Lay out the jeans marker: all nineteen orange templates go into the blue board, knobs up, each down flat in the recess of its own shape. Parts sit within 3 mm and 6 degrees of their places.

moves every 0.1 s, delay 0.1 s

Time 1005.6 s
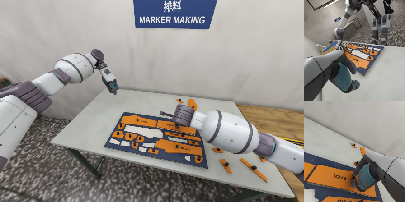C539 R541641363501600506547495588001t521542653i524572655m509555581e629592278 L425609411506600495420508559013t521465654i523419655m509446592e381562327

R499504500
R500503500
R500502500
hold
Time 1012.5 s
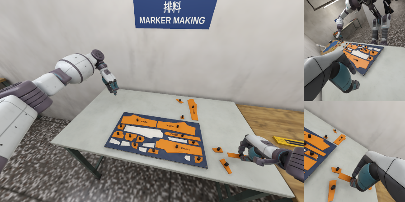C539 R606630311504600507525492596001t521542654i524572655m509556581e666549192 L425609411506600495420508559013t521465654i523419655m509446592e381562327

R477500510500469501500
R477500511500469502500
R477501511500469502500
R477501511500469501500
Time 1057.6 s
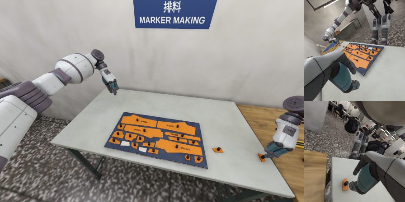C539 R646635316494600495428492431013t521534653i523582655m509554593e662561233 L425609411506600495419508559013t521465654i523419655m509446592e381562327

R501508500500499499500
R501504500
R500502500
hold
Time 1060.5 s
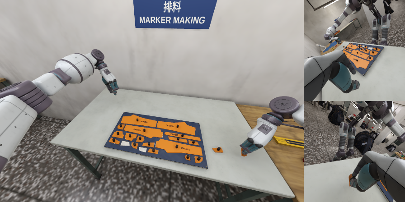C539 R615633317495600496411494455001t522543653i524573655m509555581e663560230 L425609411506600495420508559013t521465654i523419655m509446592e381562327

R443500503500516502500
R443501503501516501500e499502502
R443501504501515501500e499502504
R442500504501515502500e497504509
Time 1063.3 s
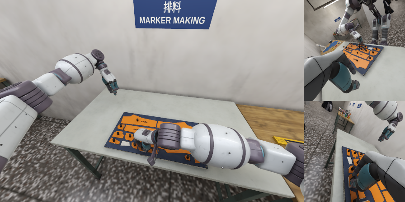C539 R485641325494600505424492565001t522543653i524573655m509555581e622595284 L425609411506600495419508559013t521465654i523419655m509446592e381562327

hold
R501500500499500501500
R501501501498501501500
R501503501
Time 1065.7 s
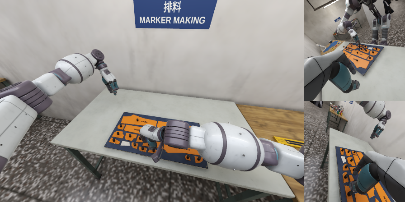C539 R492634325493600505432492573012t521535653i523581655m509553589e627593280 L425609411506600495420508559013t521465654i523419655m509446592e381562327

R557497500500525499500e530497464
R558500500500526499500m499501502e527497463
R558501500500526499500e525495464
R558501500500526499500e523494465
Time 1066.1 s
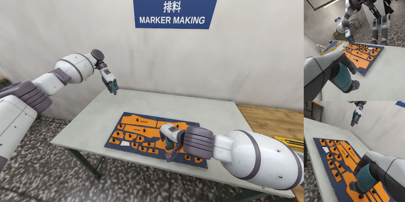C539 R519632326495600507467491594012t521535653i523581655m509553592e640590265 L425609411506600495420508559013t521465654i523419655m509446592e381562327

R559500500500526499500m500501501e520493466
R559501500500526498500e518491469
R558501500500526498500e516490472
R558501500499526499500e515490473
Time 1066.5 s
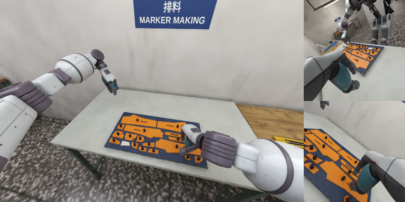C539 R544632326499600509504491600013t521535653i523581655m508554593e649587250 L425609411506600495420508559013t521465654i523419655m509446592e381562327

R559501500499526499500e513490474
R559501501500526498500e511489477
R559501501500527498500e510488480
R557503500499526499500
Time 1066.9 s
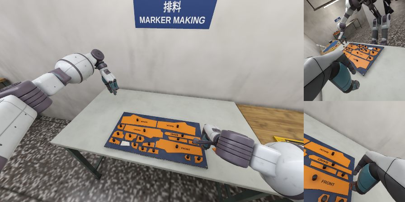C539 R569632326502600508541492591013t521535653i523581655m508554593e656582238 L425608411506600495420508559013t521465654i523419655m509446592e381562327

R554505501499524499500
R546509501499521499500
R532515501500514499500
R518518500500508499500
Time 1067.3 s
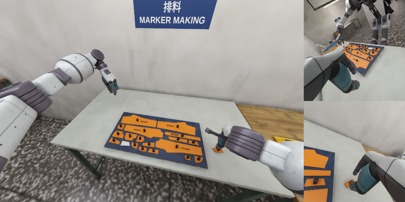C539 R590634326504600506568493573013t521535653i523581655m508554593e659578230 L425609411506600495419508559013t521465654i523419655m509446592e381562327

R508515500
R501509500e499501502
hold
hold
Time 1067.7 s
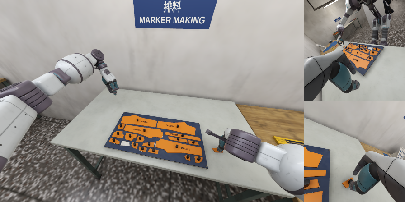C539 R593639326505600506571492570013t521535653i523581655m508554593e659579229 L425609411506600495419508559013t521465654i523419655m509446592e381562327

hold
R501504500
R501508500t500502500i500498500
R501512500t500505500i501495500
R501513500
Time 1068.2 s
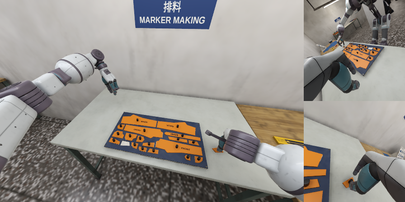C539 R593641326506600506571492570012t521535653i523581655m508554593e659580229 L425609411506600495420508559013t521465654i523419655m509446592e381562327

R500511500t500505500i501495500
R499507500t500504500i500495500
R500504500t500504500i500495500
Rt500504500i500495500
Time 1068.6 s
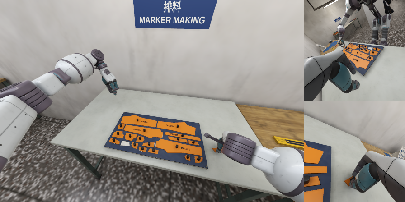C539 R594645326506600506571492570004t522540653i524576655m508554593e658581228 L425609411506600495420508559013t521465654i523419655m509446592e381562327

Rt500501499i500498499
Rt500504498i501495498m500500498
Rt500505498i501494498m500499496
Rt500506499
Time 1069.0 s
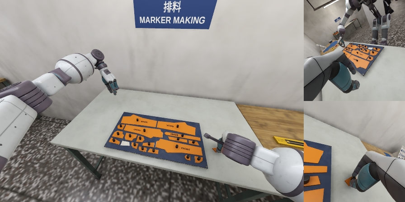C539 R594646326506600506571492570001t522542653i524573655m508555593e658582228 L425609411506600495420508559013t521465654i523419655m509446592e381562327

R499499500m500500496
R499495500m500500496
R498489500500499500500m500500496
R492477500500495500500m500500496
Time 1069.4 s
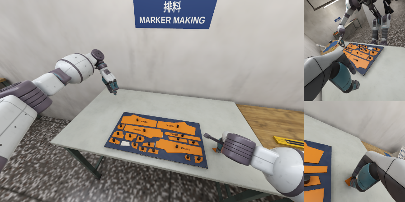C539 R593646326506600506571492570000t521542653i524572655m508554588e658581228 L425609411506600495420508559013t521465654i523419655m509446592e381562327

R483467500500489499500e503487505
R471468501500482500500m500500496e502488507
R461476503500475500500e500493508
R455489503499472500500t501505498m500501498e499499509
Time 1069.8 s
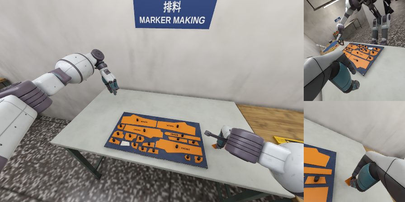C539 R586633326505600507560491580000t521543653i524572655m509554583e659577230 L425608411506600495420508559013t521465654i523419655m509446592e381562327

R454496503499471501500e497501510
R452500503500470501500e497502510
R452501503500469501500
R453500503500469501500
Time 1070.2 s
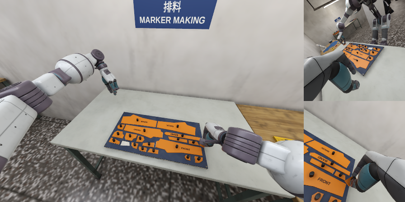C539 R566630327503600507521492597001t521542653i524572655m509555581e658578235 L425609411506600495420508559013t521465654i523419655m509446592e381562327

R453501503500470501500
R453500503500470501500e493502521
R452500504499470502500e491501526
R452500504499470502500e489501529
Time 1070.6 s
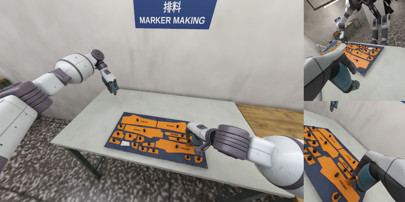C539 R549631328500600508482492598001t522542653i524572655m509555581e655580243 L425609411506600495420508559013t521465654i523419655m509446592e381562327

R453501504500470501500e487501531
R453501503500470501500e484500534
R452501503499470501500e481499538
R452500504499470501500e478497541
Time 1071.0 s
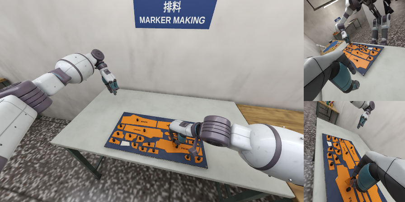C539 R526630330497600506437493578001t522542653i524572655m509555581e649580257 L425609411506600495420508559013t521465654i523419655m509446592e381562327

R452500505499470501500e474496544
R452500504499470501500e470496545
R452501504499470501500
R452500504500470501500
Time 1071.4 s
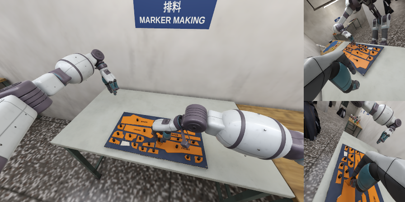C539 R505630331495600503410494543001t522542653i524572655m509555581e637578276 L425609411506600495419508559013t521465654i523419655m509446592e381562327

R452500504500470501500
R452500504499470500500
R452500504499470500500
R452501503500470500500e444504538
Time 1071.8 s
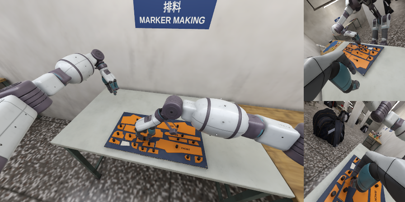C539 R485631332494600500400494500001t522542653i524572655m509555581e619579294 L425609411506600495420508559013t521465654i523419655m509446592e381562327

R453502503500471500500e441503535
R457508503500474500500e442506529
R463515503500477500500e447509521
R475520502501484500500
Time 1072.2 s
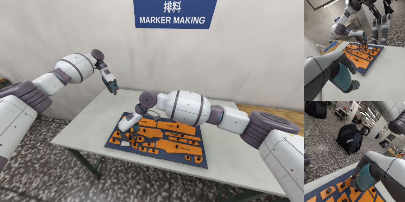C539 R465632333495600497409494459001t522543653i524572655m509555581e594581309 L425609411506600495420508559013t521465654i523419655m509446592e381562327

R486521501501491500500
R495517500
R499509500
hold
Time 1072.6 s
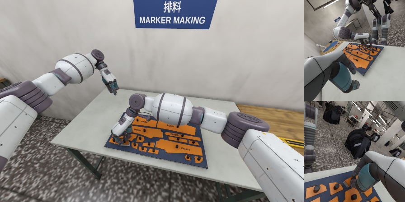C539 R457640334495600496417494444001t522543653i524572655m509555581e583586312 L425609411506600495419508559013t521465654i523419655m509446592e381562327

hold
R500500500
hold
R501501500
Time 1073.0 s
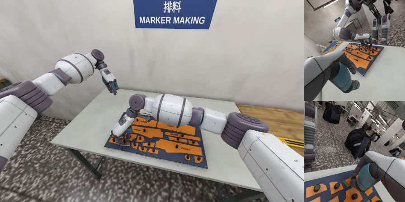C539 R457641334495600497417494445001t522543653i524572655m509555581e583586312 L425609411506600495420508559013t521465654i523419655m509446592e381562327

R501501500500499500500
R501502499499498501500
R500503499
R500503500
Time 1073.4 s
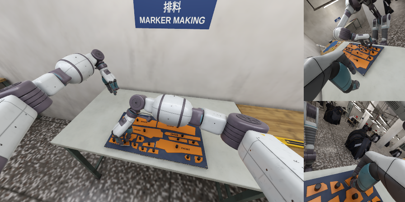C539 R458642333495600496418493443001t522543653i524572655m509555581e583587311 L425609411506600495419508559013t521465654i523419655m509446592e381562327

R500502501
R500503500
R500503500
R500503500
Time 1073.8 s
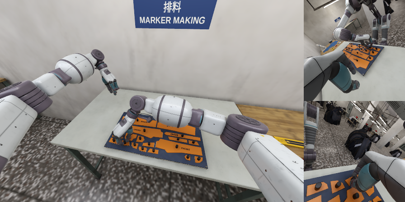C539 R458643333494600496418493443001t522543653i524572655m509555581e582588311 L425609411506600495420508559013t521465654i523419655m509446592e381562327

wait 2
Rt501503500i500496499
R500500500t500501500i500499500
Rt500499500i500501500
hold
Rt500499500i500501500
Rt500499500i500501500
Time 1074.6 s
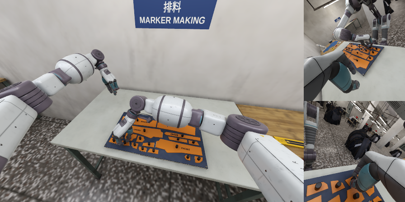C539 R458643333494600496418493443003t521541653i524573655m509555581e582588311 L425609411506600495420508559013t521465654i523419655m509446592e381562327

Rt500497500i499503500
Rt500493500i499508500m500500503
R500498500t500492500m500499506
R500492500t500492500m500500505
R500486500t501497500m500502505e502490504
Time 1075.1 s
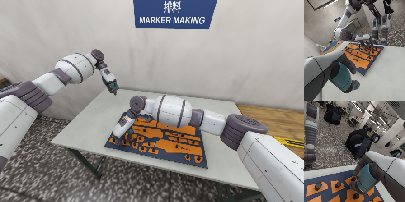C539 R458643333494600496418493443013t521534653i523581655m509554585e582588311 L425609411506600495420508559013t521465654i523419655m509446592e381562327

R502480501t500501501m500501504
R505477502i500501500
R513474505t500498500i499504499m500500502
R523474508500500500500t500493500i499507500m500500502
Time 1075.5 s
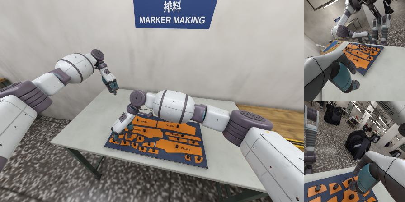C539 R459634334494600496418493443015t521533654i523582655m509555590e584583312 L425608411506600495420508559013t521465654i523419655m509446592e381562327

R533474511t500490500i499510500e524484496
R540474514t500489500i499511500m500499501e528483493
R544474516t500489500i499511500m500499501e529484491
R545474516t500488500i499511500m500499501e528485491
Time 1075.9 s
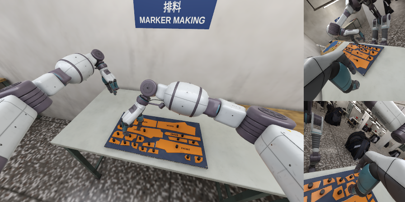C539 R474623339494600497418493443031t521523654i522594655m509555592e594577311 L425609411506600495419508559013t521465654i523419655m509446592e381562327

R545476516t500490500i500509500e528485490
R545477516e526486490
R545482517e524488489
R545488517e522491488
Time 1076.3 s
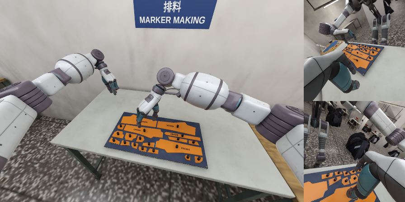C539 R494612346494600496418493443047t521512654i522604655m509554593e606571306 L425608411506600495419508559013t521465654i523419655m509446592e381562327

R545494517e520493488
R545498516e519495488
R545500516e518497488
R545500516e517496488
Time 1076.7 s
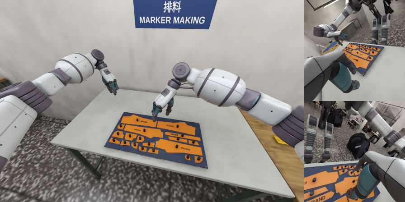C539 R511610353494600496418493443048t521511654i522604655m509554593e616568301 L425609411506600495419508559013t521465654i523419655m509446592e381562327

R545500517e515496489
R545500516e513495490
R544501516e512497490
R544500516e510495492
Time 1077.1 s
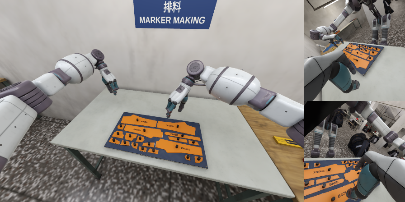C539 R533610360494600496418492443048t521511654i522604655m509554593e622567296 L425609411506600495419508559013t521465654i523419655m509446592e381562327

R538501514e508496494
R531499511e506495496
R520501507
R510499505
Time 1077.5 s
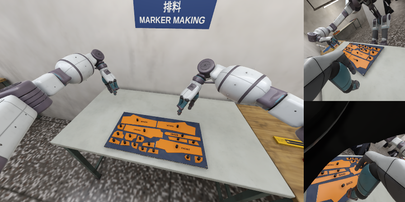C539 R548610366494600496418492443048t521511654i522604655m509554593e626566293 L425609411506600495419508559013t521465654i523419655m509446592e381562327

R503500502
hold
R500500500
hold
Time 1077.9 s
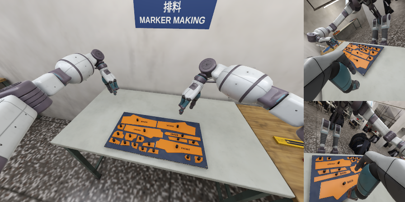C539 R549610367494600496418493443048t521511654i522604655m509554593e626565293 L425609411506600495419508559013t521465654i523419655m509446592e381562327

hold
hold
hold
hold
